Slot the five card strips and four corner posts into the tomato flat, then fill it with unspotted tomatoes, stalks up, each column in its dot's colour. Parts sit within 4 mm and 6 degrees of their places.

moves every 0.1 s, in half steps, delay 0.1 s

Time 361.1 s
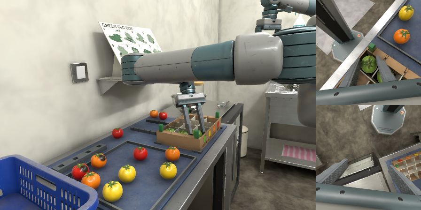C514 R636510507500600500411500455128e718463503 L536585448511586450402500478048e481511413

hold
L501500497500500500510
L501500497500500500504
hold
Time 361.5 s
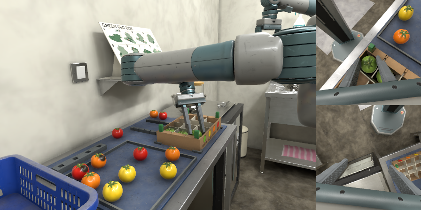C514 R636510507500600500411500455128e718463503 L536585448511586450402500478055e481511413

hold
L501496497
L500478496
L496454491500498500506
Re496500502 L486434473496490500500e483464472
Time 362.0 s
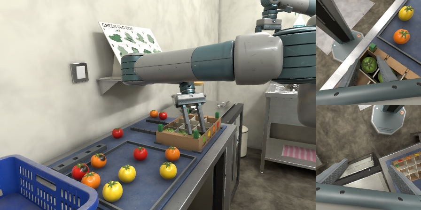C514 R636510507500600500411500455128e718463503 L536584448511586450402500478054e480510412

L473426449492480497500e469460446
L456432421487470495500
L444444400483462492500
L436462388481458491500
